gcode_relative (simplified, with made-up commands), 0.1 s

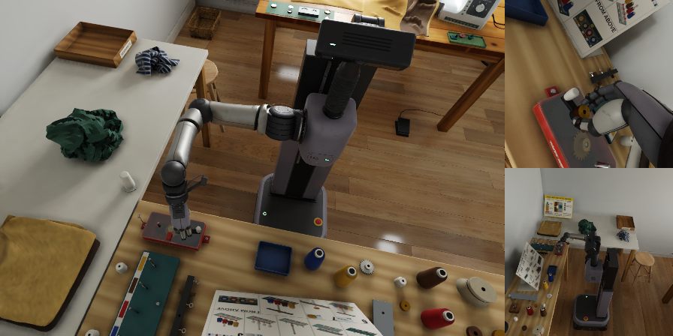R 433 -407 834, -1 0 -100, 95 30 -1, 22, tips 15 23 104, 20 58 105, 5 58 105, -8 34 52. Base. Camera 761 -202 1728, -55 -3 -83, -14 99 6

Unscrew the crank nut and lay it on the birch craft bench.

G91 G1 X0.0 Y0.0 Z0.0 A0.0 B-0.1 C-11.8 S23.2
